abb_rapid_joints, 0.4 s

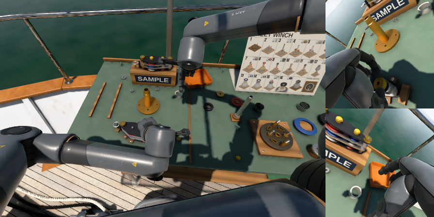R joints 104 66 -110 103 -113 61 -87, 581 -187 164, 0 0 -100, 91 -42 0, 71, tips 17 -13 122, 29 105 124, 6 44 75, -13 40 67. L joints 53 32 -91 127 18 -109 120, 388 -14 62, 1 3 -100, -96 -28 -2, 8, tips 17 -29 108, 25 -62 109, 6 -45 64, -14 -42 57. Torso joints 715. Base. Head -10 54. Camera 123 -13 610, 58 -10 -81, -17 -99 0
T_ROB_R: MoveAbsJ [103.6,65.8,-109.8,103.4,-113.3,61.2,-87.0], vmax, fine, tool0;
T_ROB_R: g_MoveTo 70.6;
T_ROB_R: Set_thumb [16.6,-12.8,121.9];
T_ROB_R: Set_index [29.0,105.0,123.7];
T_ROB_R: Set_middle [5.6,43.7,74.9];
T_ROB_R: Set_ring [-13.1,40.1,66.5];
T_ROB_L: MoveAbsJ [53.0,31.7,-90.8,127.0,17.6,-108.7,119.7], vmax, fine, tool0;
T_ROB_L: g_MoveTo 8.5;
T_ROB_L: Set_thumb [16.9,-28.5,107.5];
T_ROB_L: Set_index [25.3,-62.0,109.4];
T_ROB_L: Set_middle [5.6,-45.0,63.7];
T_ROB_L: Set_ring [-13.5,-42.4,56.9];
Set_torso [714.9];
Set_base [0.0,0.0,0.0];
Set_head [-9.9,54.0];

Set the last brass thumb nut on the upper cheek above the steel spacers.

T_ROB_R: MoveAbsJ [103.6,65.9,-109.8,103.5,-113.3,61.2,-87.0], vmax, fine, tool0;
T_ROB_R: Set_thumb [16.6,-12.9,122.1];
T_ROB_R: Set_index [28.7,105.1,123.7];
T_ROB_R: Set_middle [5.6,43.8,75.6];
T_ROB_R: Set_ring [-13.2,40.1,66.6];
T_ROB_L: MoveAbsJ [59.8,46.5,-97.2,133.6,13.4,-78.0,94.6], vmax, fine, tool0;
T_ROB_L: g_MoveTo 0.0;
T_ROB_L: Set_thumb [20.9,-47.4,99.5];
T_ROB_L: Set_index [24.3,-41.9,97.4];
T_ROB_L: Set_middle [5.6,-45.0,63.6];
T_ROB_L: Set_ring [-13.4,-42.4,56.8];
